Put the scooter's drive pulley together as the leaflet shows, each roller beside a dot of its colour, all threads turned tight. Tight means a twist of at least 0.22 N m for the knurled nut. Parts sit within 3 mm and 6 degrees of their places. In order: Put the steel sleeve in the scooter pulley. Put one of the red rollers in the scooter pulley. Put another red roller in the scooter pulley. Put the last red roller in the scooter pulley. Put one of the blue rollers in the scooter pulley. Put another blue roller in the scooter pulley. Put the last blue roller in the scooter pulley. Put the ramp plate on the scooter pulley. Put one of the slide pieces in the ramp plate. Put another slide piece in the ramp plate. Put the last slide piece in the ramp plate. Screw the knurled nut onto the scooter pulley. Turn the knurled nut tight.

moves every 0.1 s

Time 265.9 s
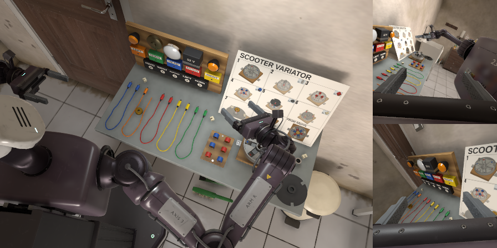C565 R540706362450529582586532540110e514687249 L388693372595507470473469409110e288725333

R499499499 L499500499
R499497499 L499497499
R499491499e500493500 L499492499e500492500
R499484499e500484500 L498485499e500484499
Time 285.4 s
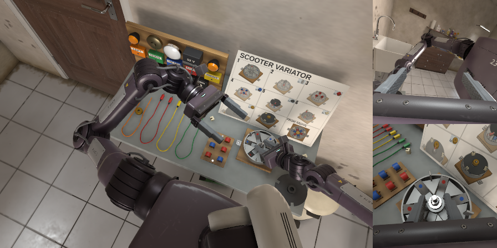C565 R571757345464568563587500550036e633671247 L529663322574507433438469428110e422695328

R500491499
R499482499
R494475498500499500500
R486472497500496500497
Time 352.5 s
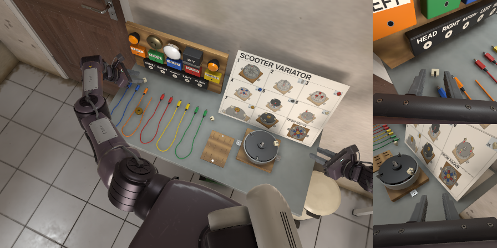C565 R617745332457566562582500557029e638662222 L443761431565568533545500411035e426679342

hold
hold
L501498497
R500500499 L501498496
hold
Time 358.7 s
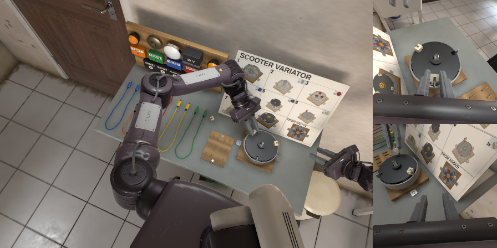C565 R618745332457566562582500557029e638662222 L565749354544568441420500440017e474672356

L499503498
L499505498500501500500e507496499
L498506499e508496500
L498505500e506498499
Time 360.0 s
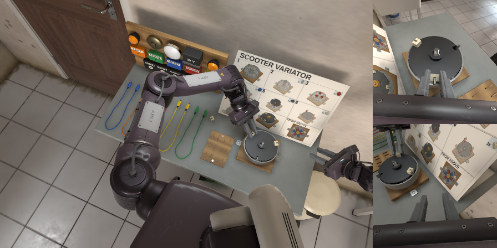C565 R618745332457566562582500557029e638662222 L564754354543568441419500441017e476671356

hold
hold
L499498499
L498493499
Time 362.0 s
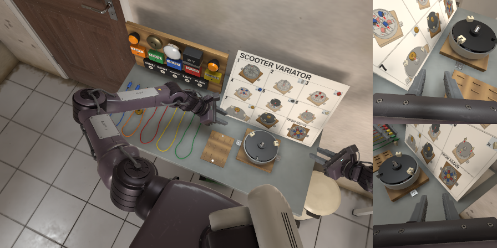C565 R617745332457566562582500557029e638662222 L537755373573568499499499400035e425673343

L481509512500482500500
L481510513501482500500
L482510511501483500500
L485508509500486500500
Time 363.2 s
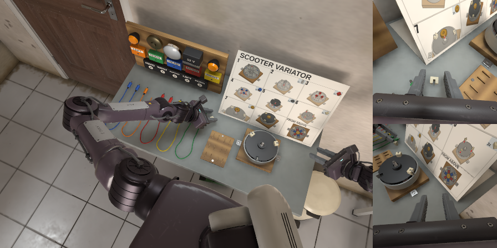C565 R617745332457566562582500557029e638662222 L526764381568568526536500407035e419675338

L500512500
L500509499
L499506499
hold
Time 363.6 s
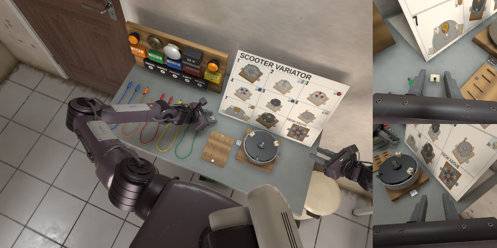C565 R617745332457566562582500557029e638662222 L526768381568568526536500407035e421677339

hold
L500499499500500500477
L500499499
hold
hold
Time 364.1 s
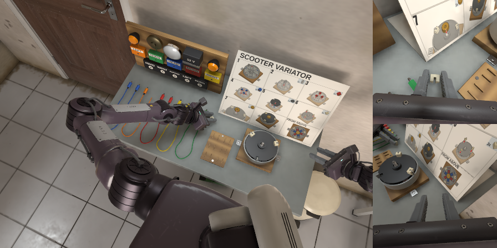C565 R617745332457566562582500557029e638662222 L526768381568568526536500407018e421677339

hold
hold
L500498499
L502492496
L505485492501498500500
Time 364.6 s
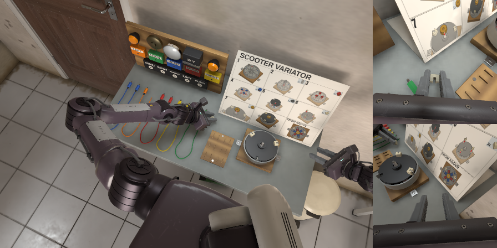C565 R617745333457566562582500557029e638662222 L527766380568568527537500407017e420676339

L513479483501492500500
L521474474500487500500
L525474468500485500500
L526476467500485500500e515510508
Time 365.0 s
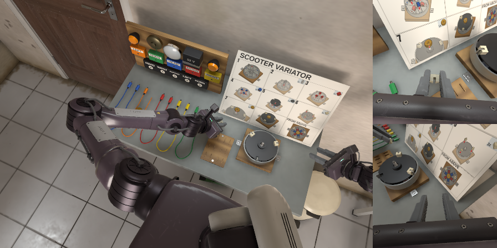C565 R617745332457566562582500557029e638662222 L536755368562568539554500416017e421677339

L527477467500485500500
L528479467500485500500
L528482466500484500500
L527485465501484500500
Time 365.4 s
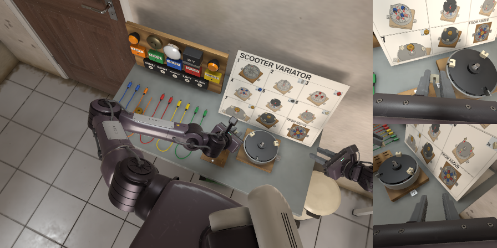C565 R617745333457566562582500557029e638662222 L549747353551568552572499431017e433686343

L528490464501483500500
L529495464500483500500
L529501464500483500500
L526505466500484501500
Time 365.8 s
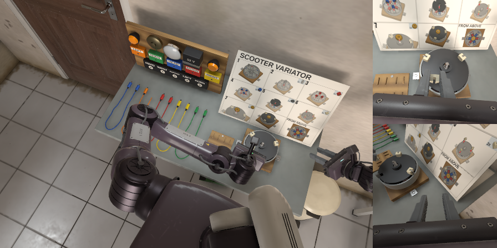C565 R618745332457566562582500557029e638662222 L562746338536568564587500451017e459698344

L519508475500488501500
L510509484500493500500
L502506493
hold
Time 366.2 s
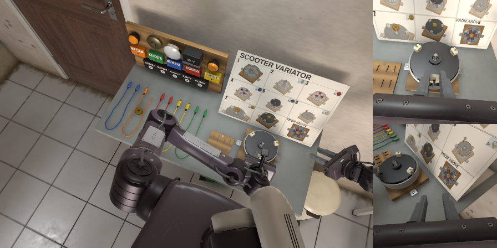C565 R618745332457566562582500557029e638662222 L567749332529568567592500460017e473701341

hold
hold
L500500500
L500502500
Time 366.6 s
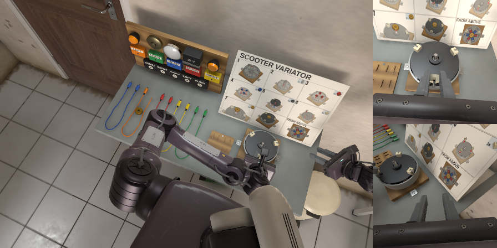C565 R618745332457566562582500557029e638662222 L567749332529568567591500460017e473702341

L499504500
L498505500
L498506500
L498506499
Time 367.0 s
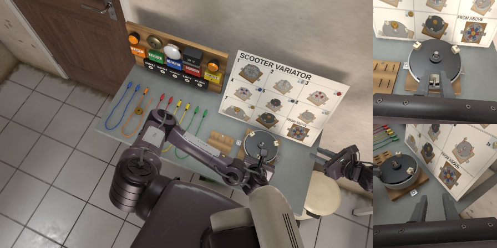C565 R618745332457566562582500557029e638662222 L567752332529568567591500460017e473701341

L499506498
L499506499
L499504500
hold
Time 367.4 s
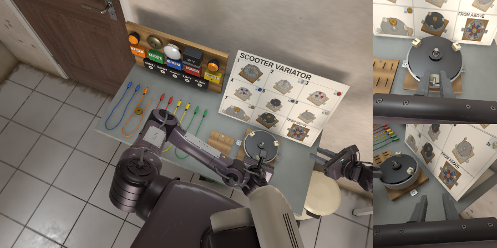C565 R618745332457566562582500557029e638662222 L567754332529568567591500460017e474701341

hold
L498499499500500500512
hold
hold
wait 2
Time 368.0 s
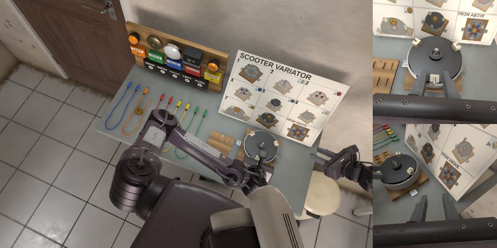C565 R618745332457566562582500557029e638662222 L567754332529568567591500459029e474701341

hold
L499499500
L497494501
L493488503500500498500
L484487510497502493500
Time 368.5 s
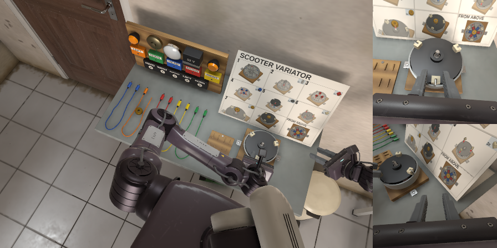C565 R618745332457566562582500557029e638662222 L566751332530568567591499459029e472700342

L474488516494504487523
L464492520492503486500
L459495521492502488500
L455498520492499491500
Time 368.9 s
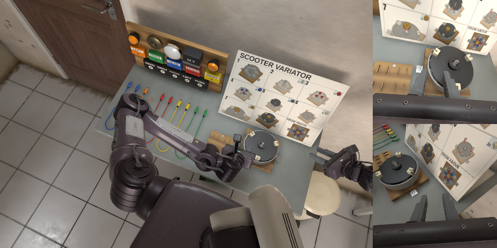C565 R617745333457566562582500557029e638662222 L554748340544568559588480457031e449686349

L453500519491496495500
L451502517491492500500
L450503517492489503500
L452501518492488504500
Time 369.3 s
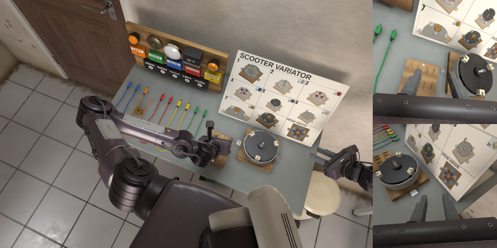C565 R617745332457566562582500557029e638662222 L531748349541574553591470470052e425679341

L455500520491487504500
L457498523490486503500
L458496525488486502500
L459497525488486501500
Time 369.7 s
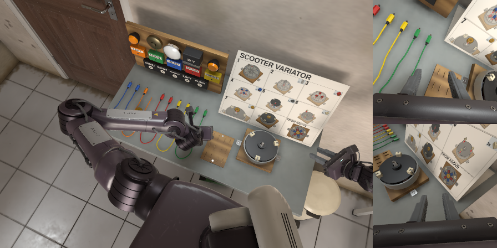C565 R618745333457566562582500557029e638662222 L512747359528583547596471493052e416673336

L460499524489485501500
L460502522491484502500
L459506520493484503500
L457510519493484503500
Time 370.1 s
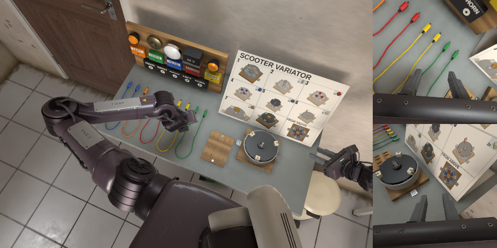C565 R617745332457566562582500557029e638662222 L496748368517590541595474517052e410666332

L455512518493484503500
L454513518491486502500
L455513517489487501500
L457512517489487500500
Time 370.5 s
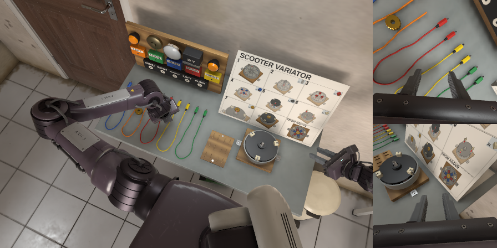C565 R617745332457566562582500557029e638662222 L474754378505596529588482544052e407661329

L460512516489487499500
L465511514489486499500
L469509512491485499500
L474507510493484499500
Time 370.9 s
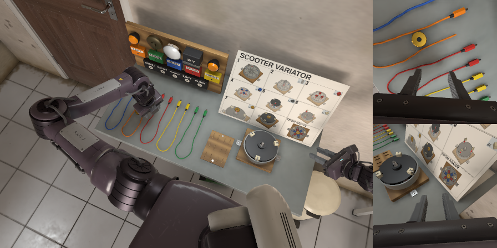C565 R617745333457566562582500557029e638662222 L458759385502599514576490564052e407661329

L477506508494483500500
L479506507495483500500
L481506506495483500500
L482505505496483500500
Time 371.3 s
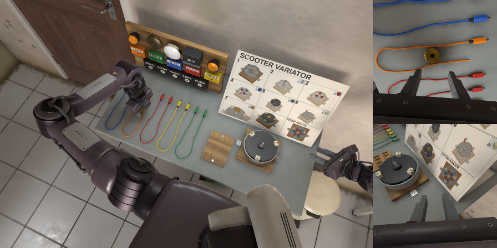C565 R617745333457566562582500557029e638662222 L448763388500600505556496583052e408663331

L483504506497483500500
L486504505497485499500
L490503503498489499500e504502504
L494501500499494500500e503501503
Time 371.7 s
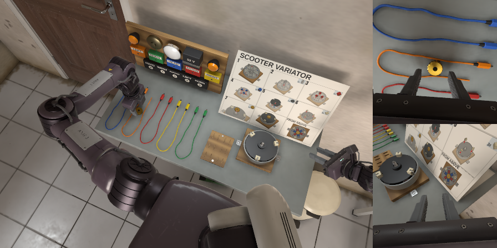C565 R617745333457566562582500557029e638662222 L443765391500600500538500593052e409664332

Le502501502
hold
hold
hold
hold
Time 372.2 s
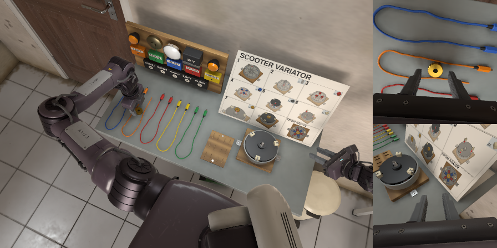C565 R617745333457566562582500557029e638662222 L442765391500600500535500594052e409664332

L501505500
L501511500
L501513499
L501512499
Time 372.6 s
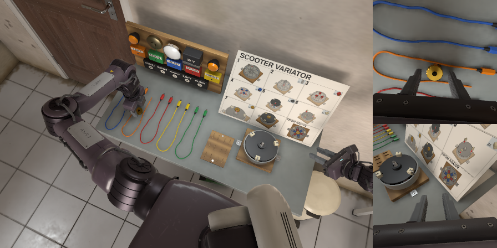C565 R617745333457566562582500557029e638662222 L442770391500600500535500594052e411666333

L500509499
L500506499
hold
hold
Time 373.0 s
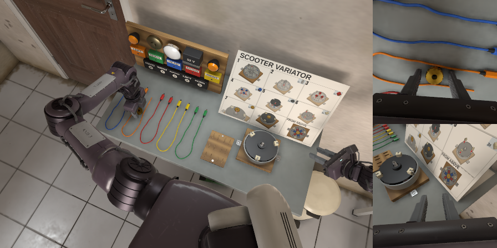C565 R617745333457566562582500557029e638662222 L442772391500600500535500594052e412668333

L500499499500500500472
hold
hold
hold
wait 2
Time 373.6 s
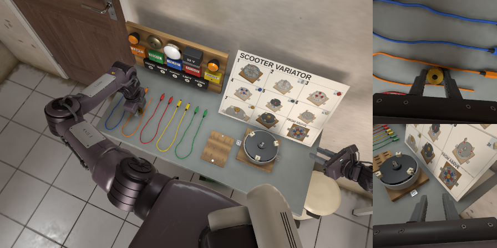C565 R617745333457566562582500557029e638662222 L442772391500600500535500594033e412668333

hold
hold
L500498498
L504492497
L510486495500498500500
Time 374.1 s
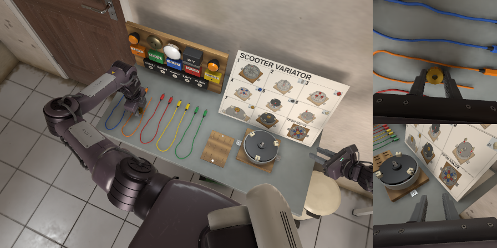C565 R617745333457566562582500557029e638662222 L443771391500600500535500594033e411667333

L524483490500495500500
L537482486500493500500
L544482484500491500500
L546484482500491500500
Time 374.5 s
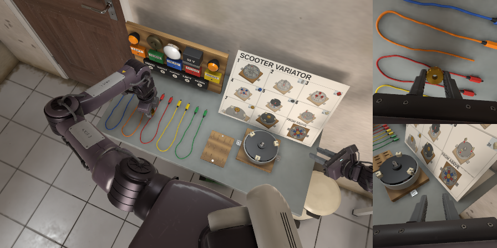C565 R617745333457566562582500557029e638662222 L460763385500600500523500597033e412667334

L546485482500491500500
L546485482500491500500e516509513
L546486482500491500500e520504517
L546487482500491500500e524501520
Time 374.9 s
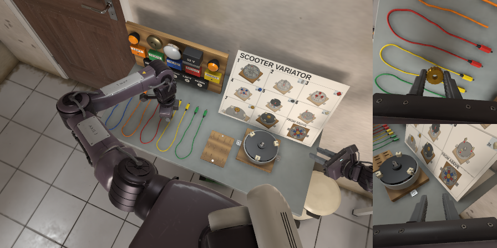C565 R617745333457566562582500557029e638662222 L480757377500600500510500600033e418670339

L546488482500491500500e527499521
L546489482500491500500e531496522
L547489482500491499500e534493522
L546489482499491499500e536491521
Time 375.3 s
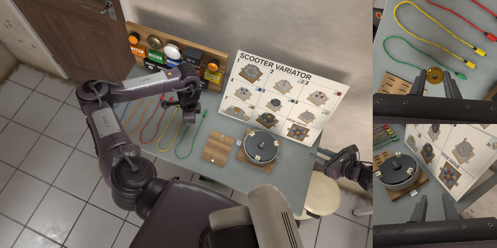C565 R617745333457566562582500557029e638662222 L499753371500600500498500600033e431668348

L546490482499491500500e541488521
L547491482500491500500e544485519
L547492482500491500500e546482516
L547492482500490500500e550480513
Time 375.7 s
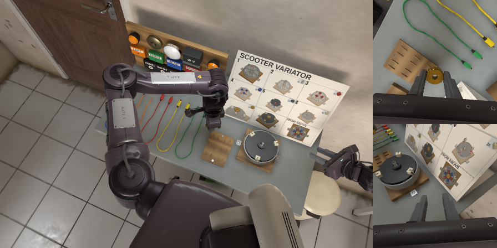C565 R617745333457566562582500557029e638662222 L522749362500600500482500598033e449661356

L546493482500490500500e551479509
Re500499503 L546494482500491499500e551477504
L546494481500491499500e552477499
L547495482500491499500e553480495
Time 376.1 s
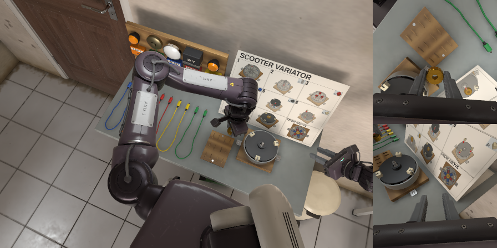C565 R618745332457566562582500557029e638661222 L543746354500600500468500595033e472651358

L546496482500491500500e552492491
L546497482500491500500e549500488
L545501482500491499500e548499484
L543503484500491499500e545501482
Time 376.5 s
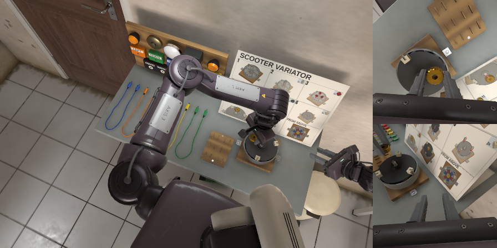C565 R618745332457566562582500557029e638662222 L564746347500600500455500589033e494648353

L531505488500493499500e533505485
L518507492e521509489
L506504497500499499500
L500501499
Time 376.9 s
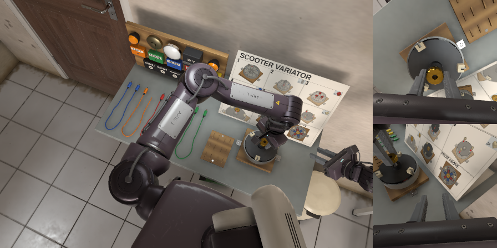C565 R618745332457566562582500557029e638661222 L572749344500600500451500587033e503651349

hold
hold
L498500499
L497501499
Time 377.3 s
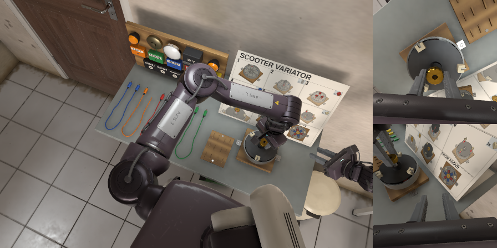C565 R618745332457566562582500557029e638661222 L572749343500600500451500587033e503651349

L497503499
L498505499
L498506500
L499506499501500500500
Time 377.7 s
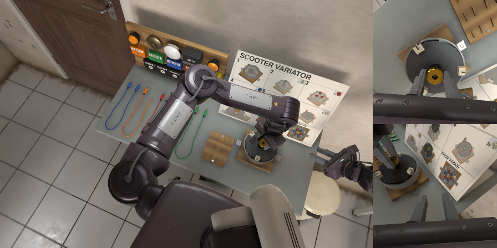C565 R618745332457566562582500557029e638661222 L572752344500600500451500587033e503652349

L499503499
hold
hold
L499500499500522500500
